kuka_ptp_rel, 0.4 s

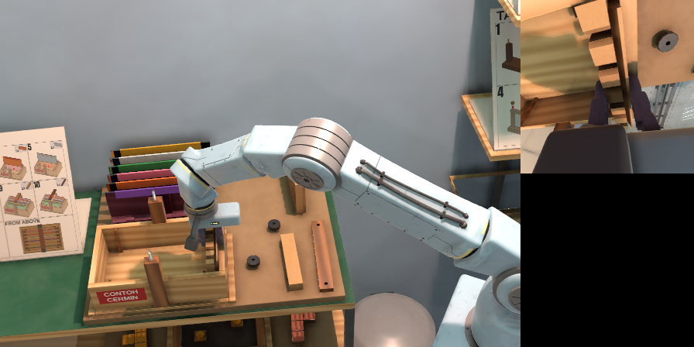R joints -13 57 -19 73 3 62 32, 694 36 116, 0 1 -100, -85 -52 -1, 23. Torso joints 588. Base. Camera 40 873 1218, 39 -64 -66, -88 -46 -7

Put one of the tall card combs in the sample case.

PTP_REL {A1 -0.07, A2 0.01, A3 -0.06, A4 0.11, A5 -0.01, A6 -0.10, A7 0.07}
GRIP(35.9)
